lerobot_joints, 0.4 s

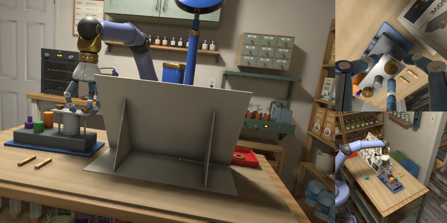R joints -9 32 -2 64 1 84 -23, 591 72 153, 0 -1 -100, 86 51 -1, 54, tips 0 -33 147, 29 17 146, -33 20 146. Torso joints 499. Base. Camera 1144 658 313, -87 -45 -18, -47 88 11
{"j1.pos": -9.2, "j2.pos": 32.4, "j3.pos": -2.2, "j4.pos": 64.0, "j5.pos": 0.7, "j6.pos": 83.8, "j7.pos": -23.3, "grip.pos": 38, "thumb_x.pos": 0.0, "thumb_y.pos": -33.2, "thumb_z.pos": 146.5, "index_x.pos": 28.5, "index_y.pos": 16.9, "index_z.pos": 146.2, "middle_x.pos": -32.9, "middle_y.pos": 20.3, "middle_z.pos": 146.2, "t1.pos": 499.1, "forward.pos": 0.0, "left.pos": 0.0, "turn_left.pos": 0.0}

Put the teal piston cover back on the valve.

{"j1.pos": -9.3, "j2.pos": 30.8, "j3.pos": -2.4, "j4.pos": 61.6, "j5.pos": 0.8, "j6.pos": 87.7, "j7.pos": -22.2, "grip.pos": 35, "thumb_x.pos": 0.0, "thumb_y.pos": -33.3, "thumb_z.pos": 146.5, "index_x.pos": 28.9, "index_y.pos": 17.2, "index_z.pos": 146.3, "middle_x.pos": -29.2, "middle_y.pos": 16.9, "middle_z.pos": 146.2, "t1.pos": 499.1, "forward.pos": 0.1, "left.pos": 0.0, "turn_left.pos": 0.0}
